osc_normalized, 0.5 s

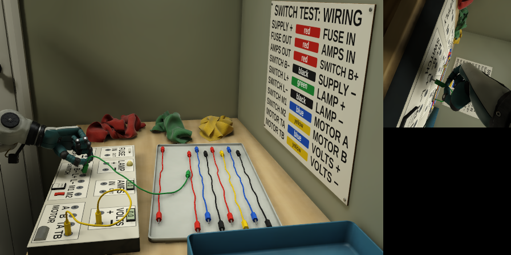R 464 -439 78, 45 -75 -48, 86 52 0, 0, tips 16 38 107, 19 53 109, 6 45 62, -10 43 56, -22 42 50. Base. Camera 173 -1424 503, 50 81 -31, 85 -53 0

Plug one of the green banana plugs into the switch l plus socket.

[-0.048, 0.071, 0.002, 0.069, 0.044, 0.005, 1.00, -0.001, 0.017, -0.012, 0.005, -0.023, -0.025, 0.000, 0.000, 0.000, 0.000, 0.000, 0.000, 0.000, 0.000, 0.000, 0.000, 0.000, 0.000]
